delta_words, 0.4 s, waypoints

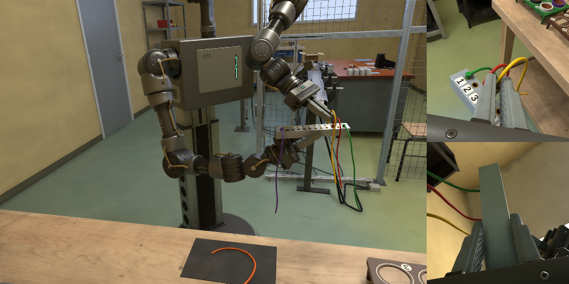R 290 314 843, 83 -54 -11, -4 -25 97, 30. L 320 257 826, 64 53 -55, -72 17 -67, 7. Camera 494, -2 36 93, 100 5 0

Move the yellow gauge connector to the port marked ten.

R up 1 tipaway 0 close 30 L left 45 up 1 near 1 cw 14 tipleft 4 close 7
